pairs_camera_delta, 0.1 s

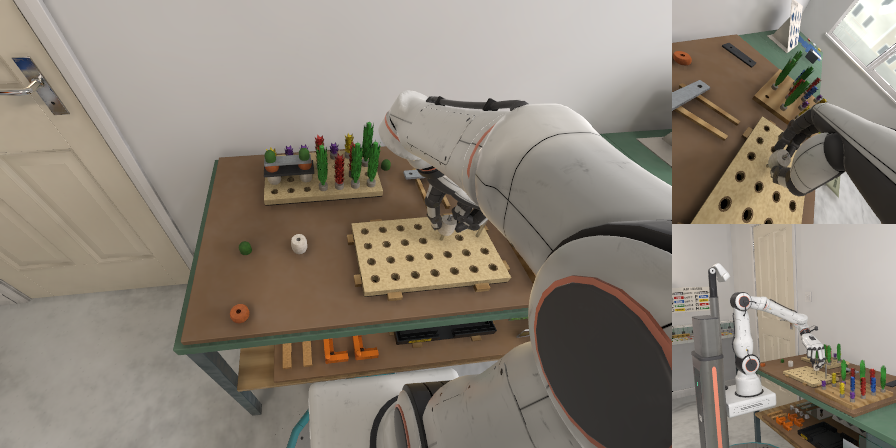R 248 -5 694, 0 66 75, 99 -8 7, 25, tips 22 44 176, 34 91 178, 9 90 177, -14 60 79, -31 59 72. Base. Camera 629, 0 -65 -76

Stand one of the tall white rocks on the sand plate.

position x=+0 y=+16 z=+19 rotation rx=+0.2 ry=+0.0 rz=+0.0 grip=-14 thumb thumb_x=+1 thumb_y=+17 thumb_z=-5 index index_x=-2 index_y=-10 index_z=-3 middle middle_x=+0 middle_y=-8 middle_z=-3 ring ring_x=+0 ring_y=+0 ring_z=+0 little little_x=+1 little_y=+0 little_z=+0 | base forward=+0 left=+0 turn_left=+0.0
